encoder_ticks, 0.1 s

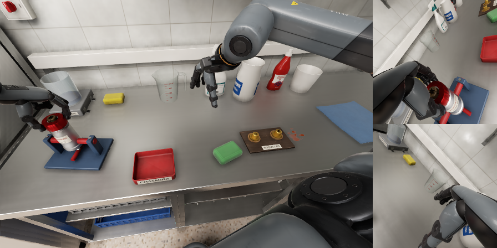R joints 38 103 -19 120 -90 68 -144, 481 -253 226, 0 0 -100, 100 5 0, 96, tips 17 -13 122, 29 106 123, 6 107 125, -18 107 121. L joints 70 80 -56 107 107 -61 -15, 591 202 184, -1 1 -100, -55 83 1, 50, tips 15 -13 124, 26 -79 124, 6 -79 124, -13 -42 57. Torso joints 637. Base. Head -24 46. Camera 123 -32 513, 64 -28 -72, -40 -92 0
2482,3223,1829,3414,1028,2818,413,96,17,-13,122,29,106,123,6,107,125,-18,107,121,2842,2954,1409,3261,3270,1356,1881,50,15,-13,124,26,-79,124,6,-79,124,-13,-42,57,637,0,0,2048,1778,2571

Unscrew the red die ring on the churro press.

2484,3223,1829,3414,1028,2820,414,96,17,-13,122,29,106,124,6,107,125,-18,107,121,2872,3008,1331,3383,3042,1417,2296,35,20,-48,115,25,-59,121,6,-60,119,-13,-41,57,636,0,0,2048,1779,2570
